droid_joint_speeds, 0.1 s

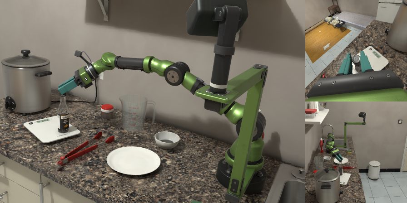R joints -4 61 -8 36 -106 -58 -53, 725 148 210, 59 59 -54, 71 -71 0, 27. Camera -173 999 625, 46 -82 -35, -86 -51 8

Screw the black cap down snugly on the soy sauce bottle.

[-0.19, -0.33, -0.02, 0.63, -0.33, 0.78, 0.06, 1.00]
